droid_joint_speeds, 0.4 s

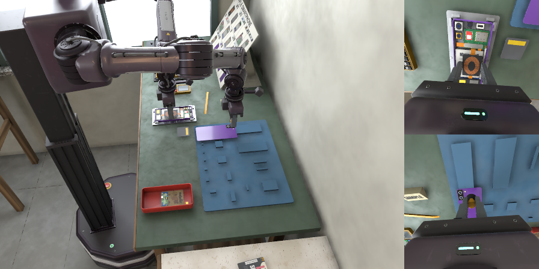R joints 97 25 -125 81 -59 10 -23, 535 -161 71, 0 0 -100, -15 -99 0, 16. L joints 86 9 -118 108 -63 -13 -3, 320 7 32, 0 0 -100, -15 -99 0, 43. Torso joints 837. Base. Camera 209 -1009 947, 16 67 -72, 97 -26 -2

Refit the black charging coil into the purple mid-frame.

[0.00, 0.00, 0.00, 0.00, 0.00, 0.00, 0.00, 1.00, 0.00, 0.00, 0.00, 0.00, 0.00, 0.00, 0.00, 0.47, 0.000, 0.000, 0.000, 0.000]
